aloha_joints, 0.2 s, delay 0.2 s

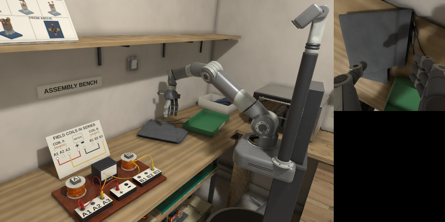R joints 1 51 -32 65 7 94 16, 706 -155 110, -4 20 -98, 19 -96 -21, 122, tips 0 -74 176, 30 72 178, 0 72 178, -30 72 178. Torso joints 657. Base. Camera -45 1245 743, 45 -82 -36, -87 -50 5
[0.012, 0.893, -0.564, 1.137, 0.117, 1.647, 0.284, 0.80, 0.000, -0.074, 0.176, 0.030, 0.072, 0.178, 0.000, 0.072, 0.178, -0.030, 0.072, 0.178, 0.657, 0.000, 0.000, 0.000]

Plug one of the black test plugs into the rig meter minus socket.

[0.037, 0.926, -0.558, 1.086, 0.115, 1.664, 0.277, 0.80, 0.000, -0.074, 0.176, 0.030, 0.072, 0.178, 0.000, 0.072, 0.178, -0.030, 0.072, 0.178, 0.657, 0.000, 0.000, 0.000]
